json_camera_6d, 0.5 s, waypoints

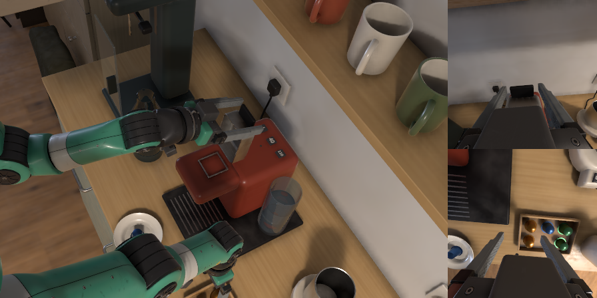R -30 303 1088, -11 54 83, 49 76 -43, 80. L 46 -68 978, 78 -15 61, 48 76 -43, 68. Base. Camera 1146, 11 -54 -83
{"right": {"position": [-0.030, 0.303, 1.088], "rotation": [0.866, -0.358, 0.348, 0.487, 0.761, -0.429], "gripper": 0.080}, "left": {"position": [0.046, -0.068, 0.978], "rotation": [0.400, -0.632, -0.664, 0.485, 0.761, -0.432], "gripper": 0.068}, "base": [0.000, 0.000, 0.000]}

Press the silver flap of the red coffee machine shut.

{"right": {"position": [-0.030, 0.303, 1.088], "rotation": [0.866, -0.358, 0.348, 0.487, 0.761, -0.429], "gripper": 0.080}, "left": {"position": [0.048, -0.068, 0.979], "rotation": [0.400, -0.632, -0.664, 0.485, 0.761, -0.432], "gripper": 0.028}, "base": [0.000, 0.000, 0.000]}
